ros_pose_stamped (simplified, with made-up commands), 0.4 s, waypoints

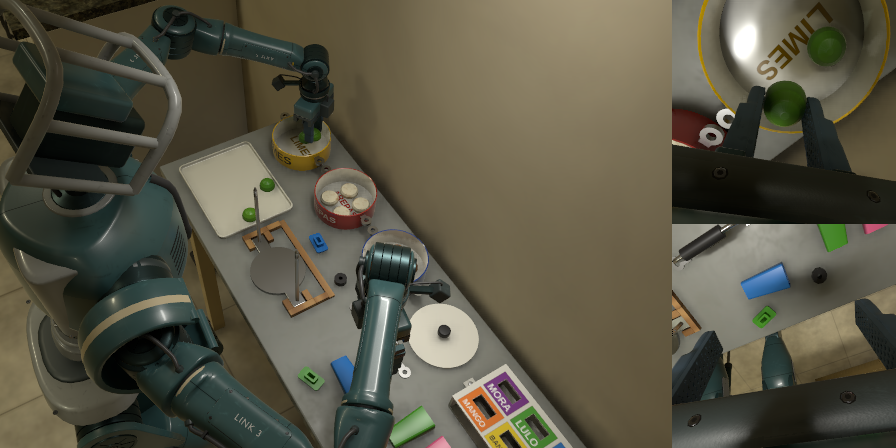R 380 -280 247, 1 0 -100, -12 -99 0, 110. L 552 335 79, 0 -1 -100, 80 60 -1, 32. Base. Camera 63 -684 1214, 29 53 -80, 90 -44 4
right_pose: {position: {x: 0.3799, y: -0.2801, z: 0.2466}, orientation: {x: 0.998, y: -0.059, z: 0.004, w: 0.001}}
right_gripper: {position: 0.1100}
left_pose: {position: {x: 0.5520, y: 0.3350, z: 0.0794}, orientation: {x: -0.449, y: -0.894, z: 0.003, w: 0.001}}
left_gripper: {position: 0.0318}
base: {forward: 0.0000, left: 0.0000, turn_left: 0.000}

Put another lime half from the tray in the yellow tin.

right_pose: {position: {x: 0.3795, y: -0.2799, z: 0.2468}, orientation: {x: 0.999, y: -0.054, z: 0.003, w: 0.001}}
left_pose: {position: {x: 0.5589, y: 0.3376, z: 0.0337}, orientation: {x: -0.432, y: -0.902, z: -0.001, w: -0.001}}
left_gripper: {position: 0.0299}
base: {forward: 0.0000, left: 0.0002, turn_left: 0.000}
